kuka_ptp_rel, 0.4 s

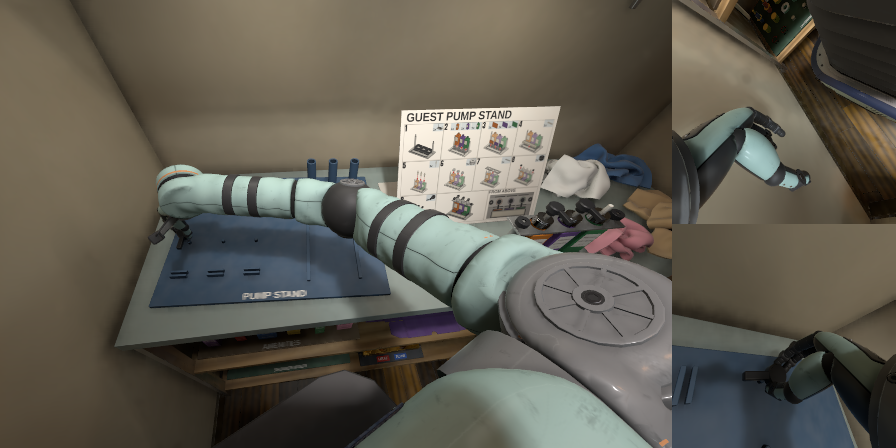R joints 71 15 -59 61 58 -69 58, 607 43 881, 0 0 -100, 92 38 0, 23, tips 13 21 104, 20 56 106, 6 56 105. L joints -37 9 -4 86 9 -42 3, 24 326 526, -48 23 -85, -86 5 50, 39, tips 13 -4 104, 12 -75 105, 6 -36 62. Torso joints 270. Base. Head -31 46. Camera 110 -41 1392, 52 -36 -77, -52 -85 5

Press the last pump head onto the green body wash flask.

R: PTP_REL {A1 0.94, A2 0.89, A3 0.94, A4 1.94, A5 1.56, A6 -2.64, A7 0.90}
R: GRIP(7.8)
L: PTP_REL {A1 -0.06, A2 0.00, A3 0.00, A4 0.12, A5 0.02, A6 -0.05, A7 0.01}
L: GRIP(39.2)
